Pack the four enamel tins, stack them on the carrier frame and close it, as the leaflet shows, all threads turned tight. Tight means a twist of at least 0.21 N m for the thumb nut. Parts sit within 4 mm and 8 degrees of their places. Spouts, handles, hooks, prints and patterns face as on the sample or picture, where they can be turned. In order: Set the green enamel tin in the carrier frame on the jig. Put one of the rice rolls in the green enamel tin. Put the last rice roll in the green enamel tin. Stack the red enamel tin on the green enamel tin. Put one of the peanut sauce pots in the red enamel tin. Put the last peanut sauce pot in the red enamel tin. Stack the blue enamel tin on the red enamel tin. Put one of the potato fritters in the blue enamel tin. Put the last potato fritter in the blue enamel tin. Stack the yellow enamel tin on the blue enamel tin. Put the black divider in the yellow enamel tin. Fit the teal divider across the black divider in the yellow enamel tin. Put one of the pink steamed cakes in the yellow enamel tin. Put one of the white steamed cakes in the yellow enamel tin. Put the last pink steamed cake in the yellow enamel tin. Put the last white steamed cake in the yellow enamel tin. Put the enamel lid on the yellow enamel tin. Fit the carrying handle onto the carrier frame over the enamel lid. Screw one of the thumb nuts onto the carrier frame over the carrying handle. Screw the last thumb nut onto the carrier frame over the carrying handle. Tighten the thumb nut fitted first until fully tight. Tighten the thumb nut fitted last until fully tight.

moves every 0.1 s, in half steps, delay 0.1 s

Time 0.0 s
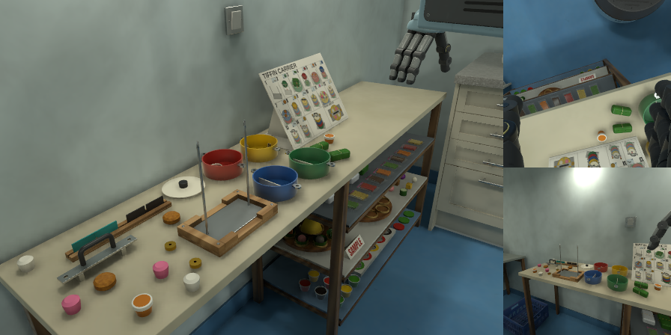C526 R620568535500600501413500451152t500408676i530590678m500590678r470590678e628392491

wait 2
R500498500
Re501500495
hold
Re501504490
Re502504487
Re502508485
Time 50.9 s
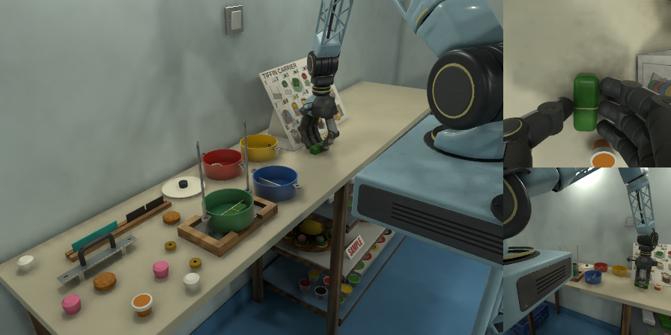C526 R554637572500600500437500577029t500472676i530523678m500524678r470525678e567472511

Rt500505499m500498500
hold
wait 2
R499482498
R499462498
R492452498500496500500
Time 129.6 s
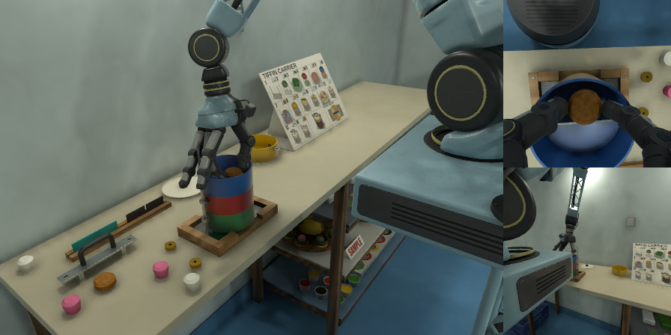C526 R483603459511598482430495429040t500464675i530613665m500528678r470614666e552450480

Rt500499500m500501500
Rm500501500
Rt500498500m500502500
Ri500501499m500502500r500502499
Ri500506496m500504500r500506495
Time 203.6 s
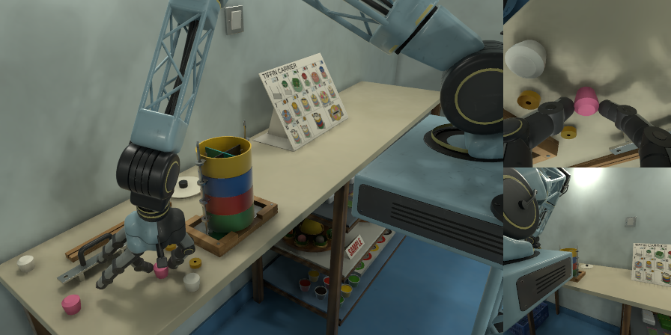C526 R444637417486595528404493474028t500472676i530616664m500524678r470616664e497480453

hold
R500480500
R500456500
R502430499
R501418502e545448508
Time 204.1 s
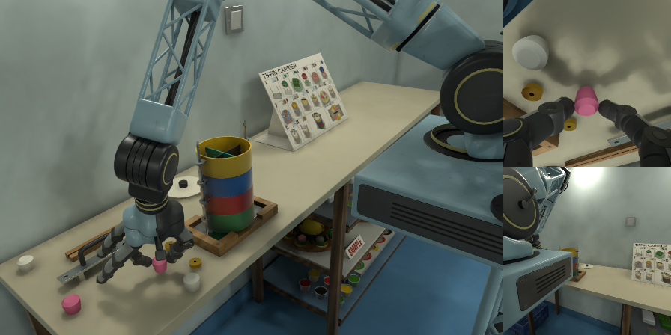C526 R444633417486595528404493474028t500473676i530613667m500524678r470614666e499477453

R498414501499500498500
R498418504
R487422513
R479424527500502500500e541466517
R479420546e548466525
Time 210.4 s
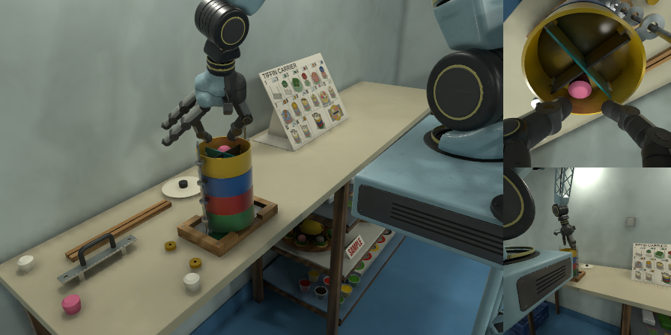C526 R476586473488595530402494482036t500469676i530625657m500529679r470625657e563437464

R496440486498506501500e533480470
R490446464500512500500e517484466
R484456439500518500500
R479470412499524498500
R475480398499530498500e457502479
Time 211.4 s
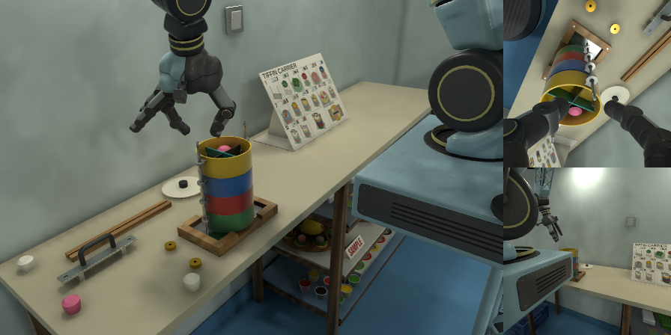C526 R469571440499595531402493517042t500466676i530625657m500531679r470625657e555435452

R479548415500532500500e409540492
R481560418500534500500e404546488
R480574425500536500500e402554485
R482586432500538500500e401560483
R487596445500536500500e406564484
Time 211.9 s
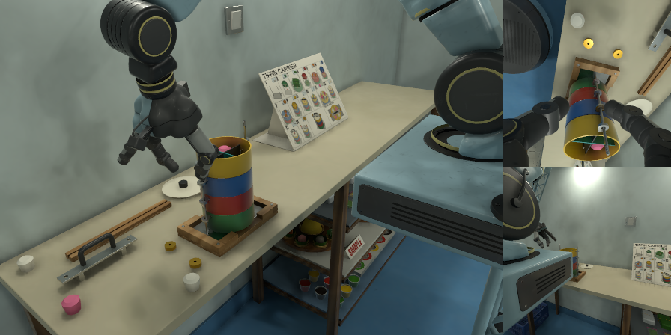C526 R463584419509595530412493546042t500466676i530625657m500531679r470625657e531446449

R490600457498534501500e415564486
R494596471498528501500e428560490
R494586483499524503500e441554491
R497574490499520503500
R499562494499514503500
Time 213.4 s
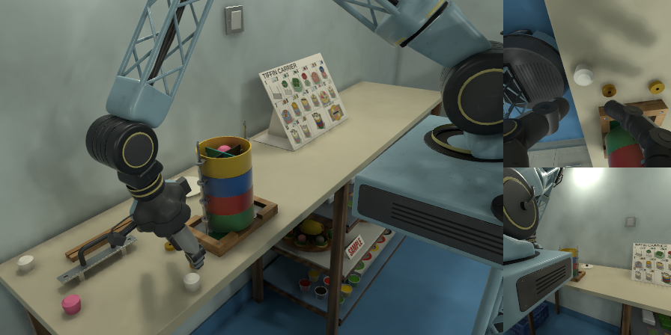C526 R461623407520595525436494576042t500466676i530625657m500531679r470625657e501471445

R502554499e474534495
R500546500e479528496
R500534500
R502522499
R502512499
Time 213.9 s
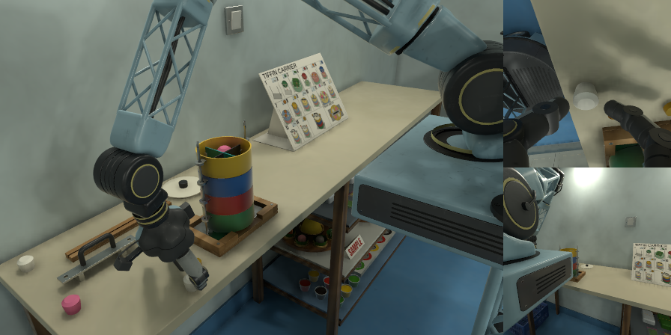C526 R461636407520595524435494576042t500466676i530625657m500532679r470625657e495480444

hold
hold
hold
Rt500504500m500495500
Rt500505500m500494500
Rt500505500m500494500
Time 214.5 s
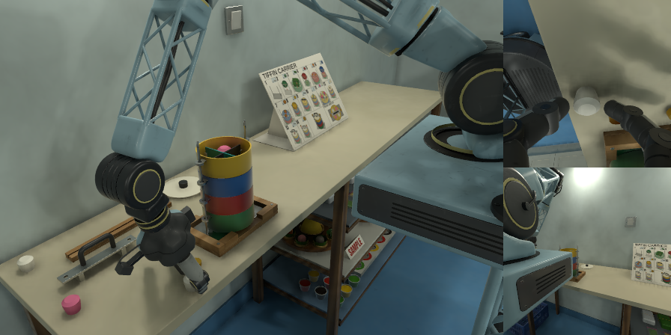C526 R461637407520595524435494576042t500466676i530625657m500531679r470625657e494481443

Rt500505500m500494500
Rt500505500m500494500
Rt500501500m500498499
Rt500502499i500497503m500495498r500497503
Ri500495505r500493505
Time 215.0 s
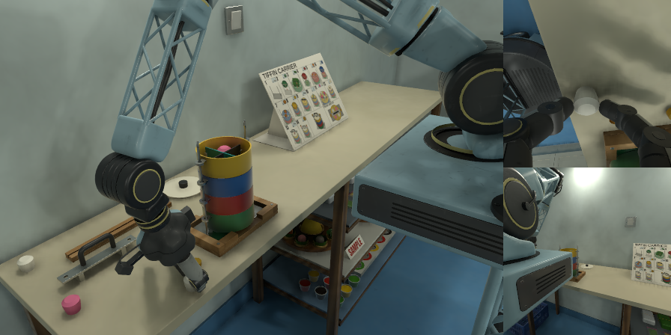C526 R461637407520595524435494576030t500471676i530625657m500525679r470625657e494481443

Rt500504499i500494505m500494499r500493506
Rm500495499
Ri500497502r500495504
Ri500496503
Ri500495503
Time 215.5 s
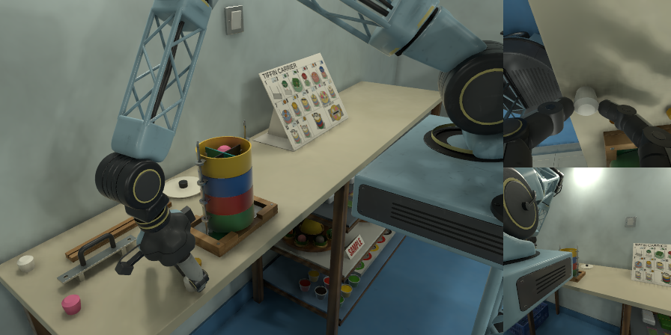C526 R461637407520595524435494576028t500472676i530618663m500524678r470616664e494481443

Ri500495503r500497502
hold
hold
R501478502
R501456502
R500428500e537454510
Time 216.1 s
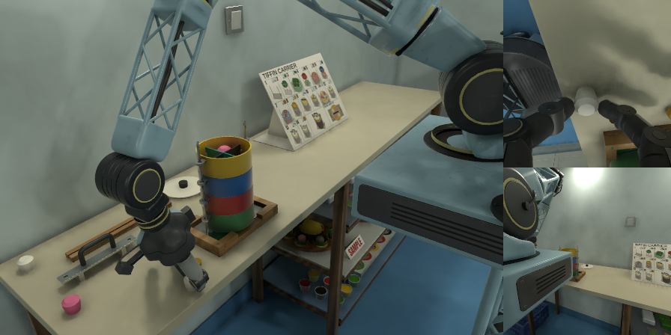C526 R461636407520595524435494576028t500472676i530612666m500524678r470613666e495480443

R500412500e545446512
R501400502500504500500e552438513
R504394507500510500500e558436511
R506394513499514498500e562438514
R509396523499516498500e567440513
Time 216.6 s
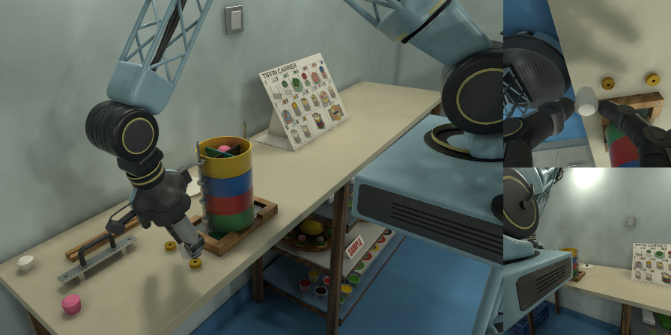C526 R462614408519595524438493578028t500473676i530612666m500523678r470613666e507465446

R513398532499518498500e570442516
R519402542499518498500e573444516
R523410554501518497500e575448515
R528420565501518497500e577450514
R531432575499520498500e577456514
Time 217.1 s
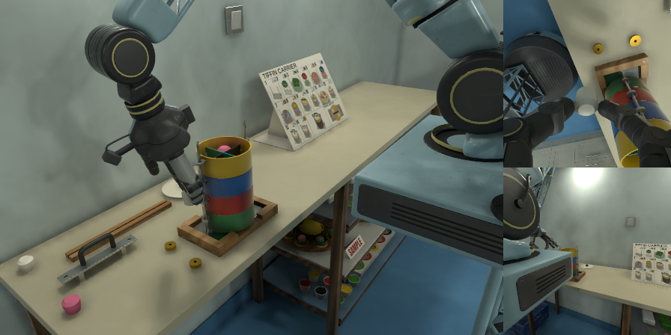C526 R466588417523595520450494586027t500473676i530612666m500523678r470613666e526449449

R535442584500520500500e575460515
R539456591502520499500
R541468594501518497500
R542484596499518498500
R543494598500518500500e546486519
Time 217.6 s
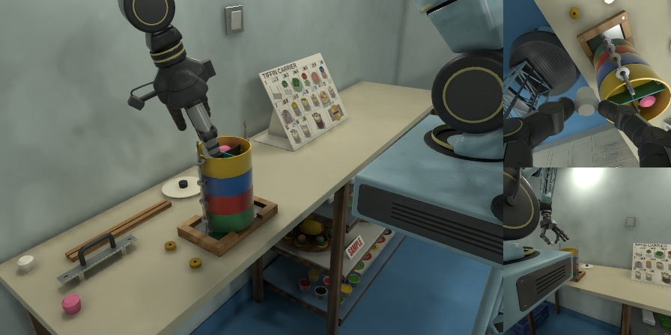C526 R475575438526595516466494594027t500473676i530612666m500523678r470613666e545439452

R542506592502516499500e535494523
R538514585502512499500
R530522573502510499500
R525526560502510499500
R519534540
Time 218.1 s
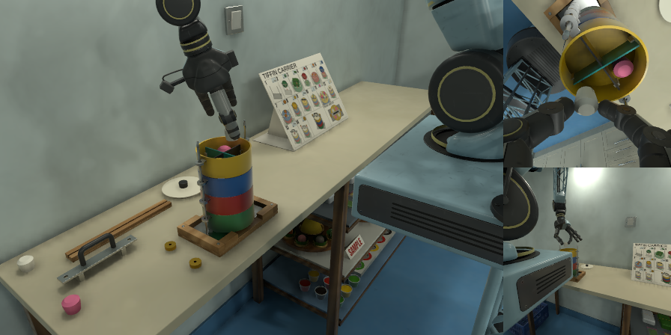C526 R485576461528595512478494597027t500473676i530612666m500523678r470613666e554437458

R514538527500504500500
R506534513
R502528503
R499518498
hold
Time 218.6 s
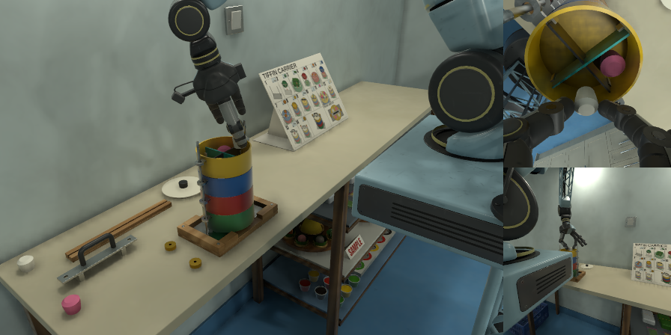C526 R488585467529595511482494598027t500473676i530612666m500523678r470613666e552440462

hold
hold
R499506503
R500514504502500499500
R500518504
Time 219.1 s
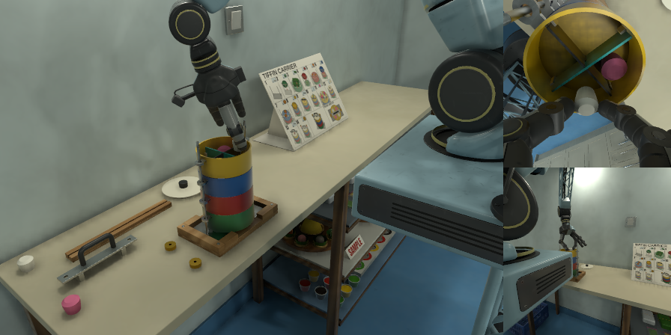C526 R488586467529595511482494598027t500473676i530612666m500523678r470613666e551441463

R500514500
hold
R500502500
Re502502508
hold
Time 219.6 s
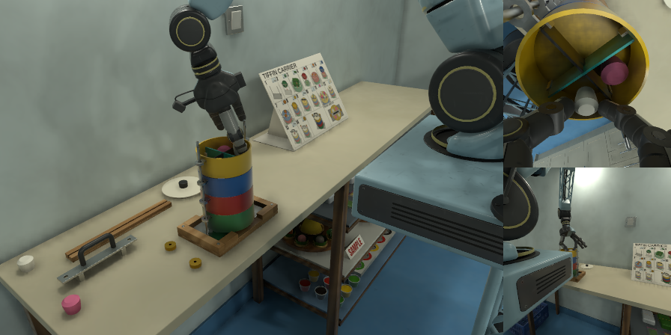C526 R488589467529595512482494598027t500473676i530612666m500523678r470613666e549442464

hold
Rm500497499
Rt500501500m500499500
Rt500499500m500501500
hold
Rt500499500m500501500
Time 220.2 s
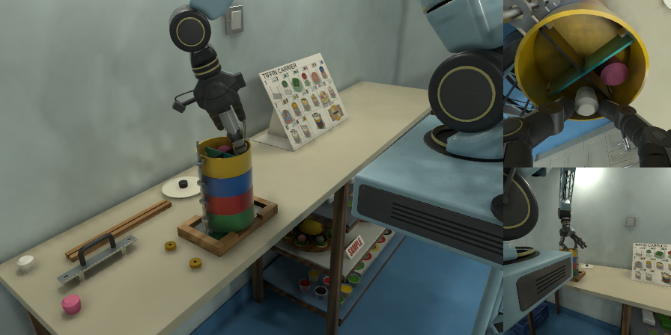C526 R488589467529595512482494598029t500472676i530612666m500524679r470613666e549442465

Rt500498500m500501500
Rt500497500m500503500
Ri500502499r500501499
Rt500499500i500507495r500506495
Ri500509494r500509493
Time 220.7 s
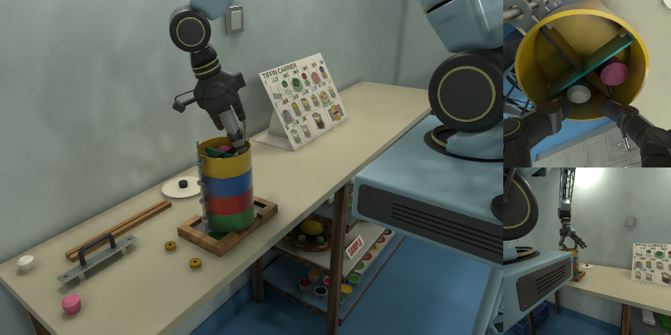C526 R488589467529595512482494598035t500469676i530613665m500527679r470613666e549442465

Rt500501500
Ri500504497
hold
R500496500i500501499
R500494500i500504497
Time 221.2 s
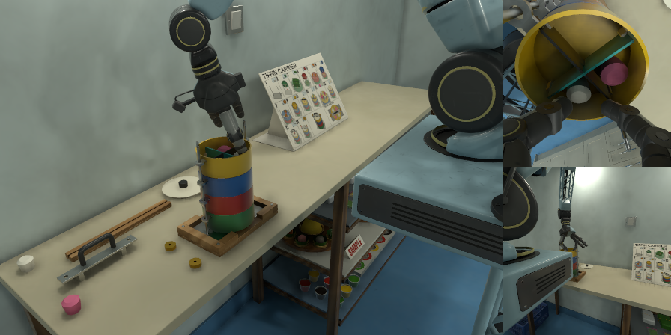C526 R488589467529595512482494598034t500470676i530620661m500527679r470621660e549442465

R500490500r500501499
R500490500r500502498
R500492500r500503498
hold
hold
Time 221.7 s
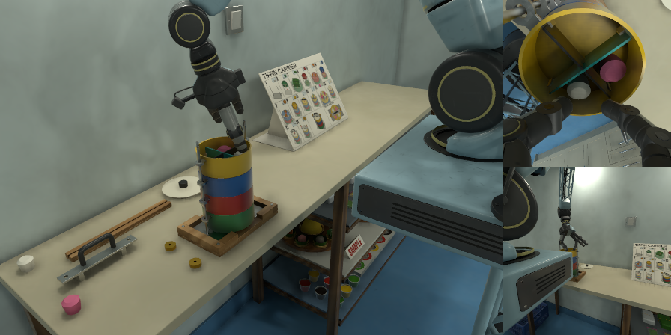C526 R488587467529595512482493598034t500470676i530624657m500528679r470624657e550441464

hold
R500480500t500498500m500503500
R500456500t500496500m500504500
R502436499
R502428499
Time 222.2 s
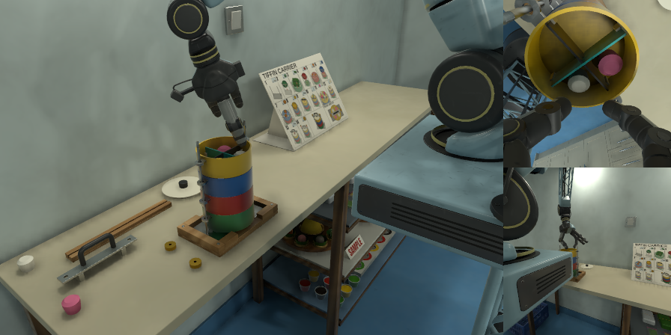C526 R488581467529595512482493598039t500468676i530624657m500530679r470624657e552440462

R497434499
R491446494498498501500e526484482
R477466481498492504500e513492490
R463484466498488508500e498498492
R443504448497482511500e482506497
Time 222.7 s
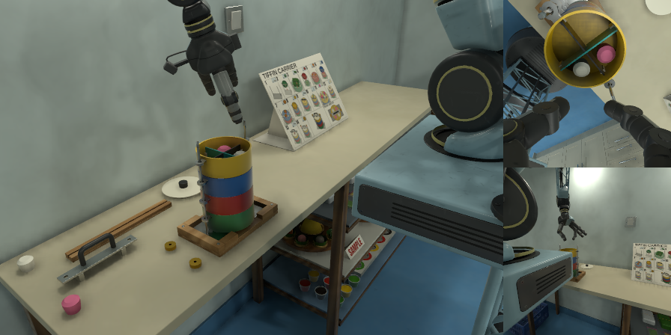C526 R485568465526596512479494597042t500466676i530624657m500531679r470624657e560434455

R429516438496478516500e473510502
R424528434494472520500e469514507
R426534433492470521500e468516513
R427538434489468521500
R428540439487468522500
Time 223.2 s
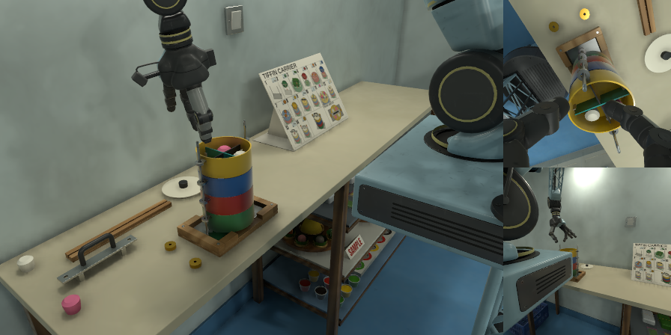C526 R466574448509599511458494591042t500466676i530624657m500531679r470624657e553437456

R431542441487470522500
R433544440487470522500e461530528
R431546441485468521500e456536536
R432548443485468521500e454544540
R432550443484470519500
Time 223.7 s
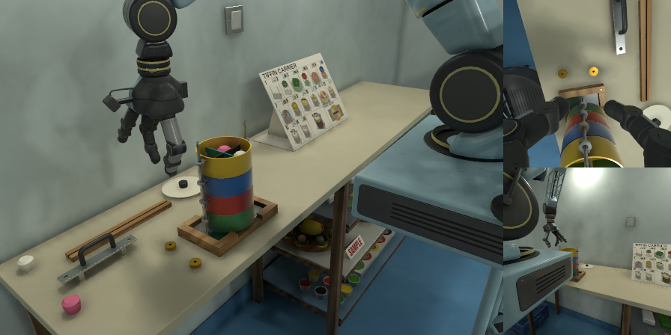C526 R448585433491600500435494576042t500466676i530624657m500531679r470624657e542445462

R430552439483470518500
R426554440482470516500
R429558440483472515500e434576545
R429558440485476514500e430580535
R429558440487482510500e427580519
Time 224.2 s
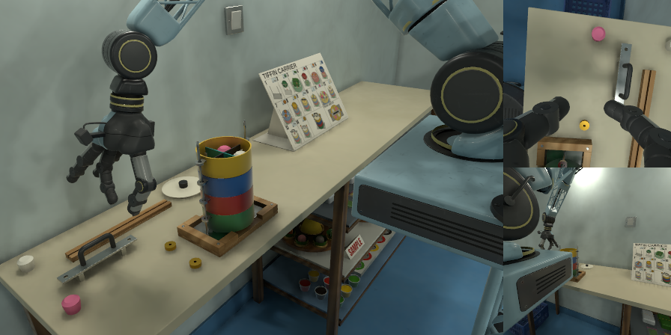C526 R431597418481597484420494559042t500466676i530624657m500531679r470624657e526461473

R428558439492490507500e425570492
R431558441e423562470
R439554446
R446548453
R455542464
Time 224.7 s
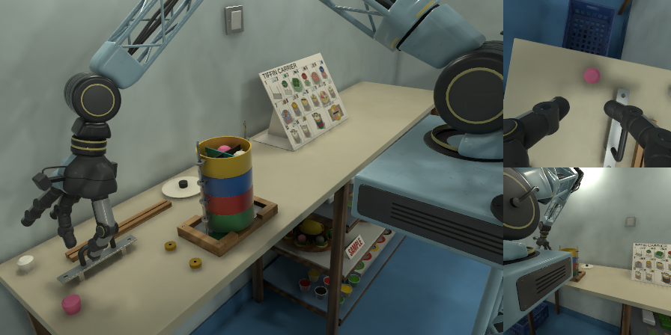C526 R412612401479595477415494552042t500466676i530624657m500531679r470624657e507479470

R462536469
R474528476
R482520483
R490510495
R496504498
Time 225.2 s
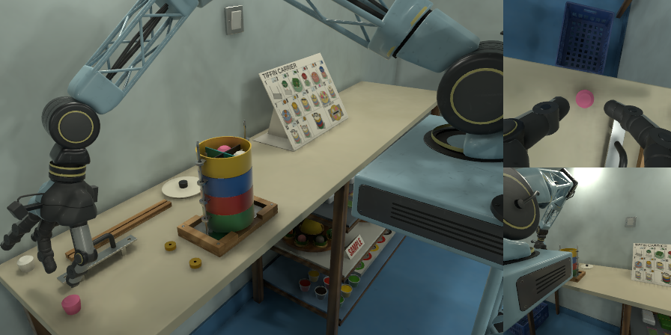C526 R404619395479595477415494552042t500466676i530624657m500531679r470624657e498487463

hold
hold
R502516503
R502536503e489522505
R502552503
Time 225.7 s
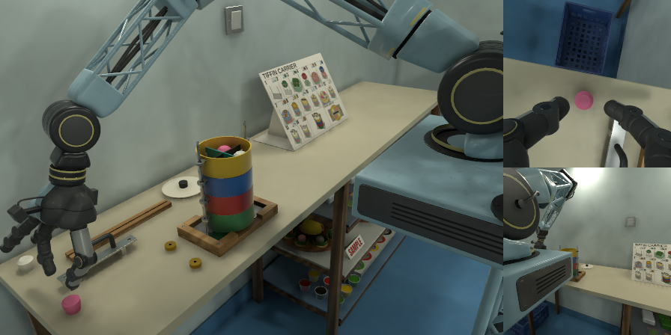C526 R404622395478595477415493552042t500466676i530624657m500531679r470624657e497488463

R502556503
R501552502
R501544502
R500532500
R500522500
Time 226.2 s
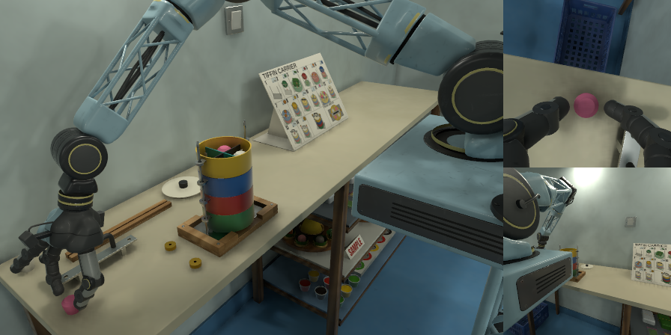C526 R404635395478595476415494552042t500466676i530624657m500531679r470624657e492495462

R502512499
hold
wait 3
Rt500502500m500497500
R499500503t500506500m500494500
hold
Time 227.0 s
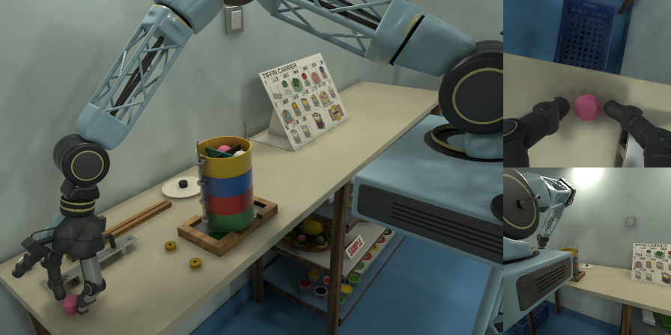C526 R404637395478595477415493552041t500466676i530624657m500530679r470624657e491496461

Rt500506500m500494500
Rt500506500m500494500
Rt500501500m500497499
Rt500502499i500497503m500495498r500498502
Ri500494505r500496503
Rt500505498i500493506m500494498r500495504
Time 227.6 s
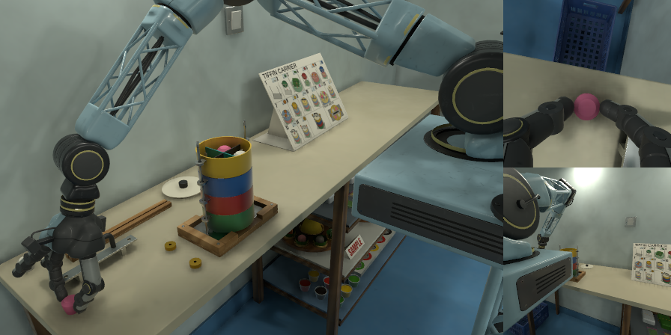C526 R404637395478595477415493552030t500471676i530624657m500525679r470624658e491497462

Rt500505499i500496503r500496503
Ri500496503r500494505
Ri500496503r500494505
Ri500495503
Rr500498501
